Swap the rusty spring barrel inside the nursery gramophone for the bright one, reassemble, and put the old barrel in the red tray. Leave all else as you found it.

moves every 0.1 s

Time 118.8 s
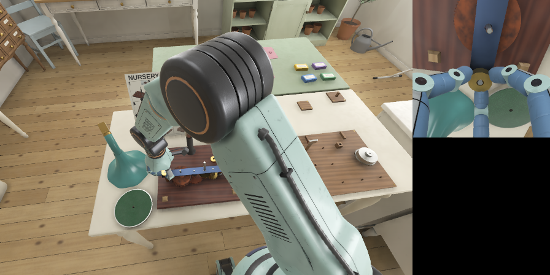C554 R463667333499600500484500401020t500480646i515509646m485509645e506538298 E492554

R501499500500442499500
R500499500500441500500
R500499501500444500500
R500499501500465500500
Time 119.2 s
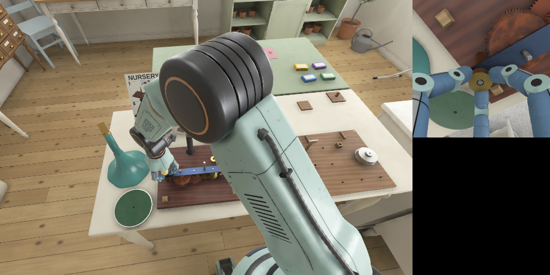C554 R463667333500600501561500420020t500480646i515509646m486509645e505538298 E492554

Rt500515492i484484488m516490490
hold
R500499500500500500500
hold
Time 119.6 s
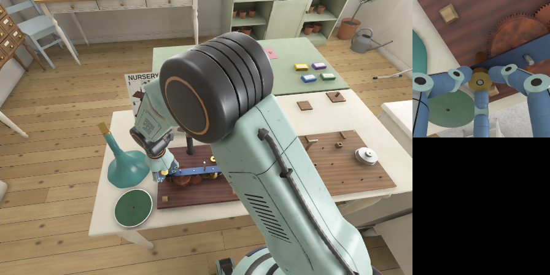C554 R463667333500600500564500423020t500480645i516509646m486509645e506538298 E492554

Rt500512495i487489492m512492493
R499499501500501500500t500504499i495496498m504497498
R499499501500503500500t500499500i501501500m499501500
R500499501500505500500t500497500i502501500m497501500
R500499500500510500500t500496500i503501500m497501500
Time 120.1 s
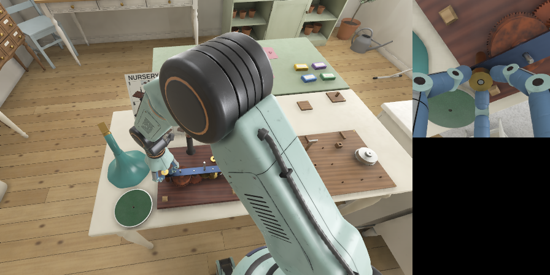C554 R463667333500600500561500421025t500479646i517510647m484511646e506538298 E492554

R500500500500528500500
R500500500500548500500t500499500
R500500500500557500500t500501500
R500500500500559500500t500499500i502502500m498501500
